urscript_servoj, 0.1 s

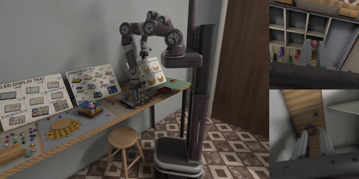R joints 40 35 19 100 0 26 -92, 362 -442 212, 0 0 -100, -79 62 0, 26. L joints -8 65 11 116 2 -12 -32, 340 151 47, -1 1 -100, 62 79 0, 17. Torso joints 897. Base. Camera 97 1113 497, 24 -90 -36, -97 -22 -7
servoj([0.6997, 0.6191, 0.3233, 1.7435, 0.0019, 0.4505, -1.6042]) # right
rq_move(184) # right
servoj([-0.1358, 1.1290, 0.1976, 2.0294, 0.0285, -0.2069, -0.5583]) # left
rq_move(210) # left
set_torso([0.897])
set_base([0.000, 0.000, 0.0000])

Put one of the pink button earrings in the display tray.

servoj([-0.1353, 1.1340, 0.1993, 2.0253, 0.0149, -0.2118, -0.5455]) # left
rq_move(255) # left
set_base([0.000, 0.000, 0.0005])
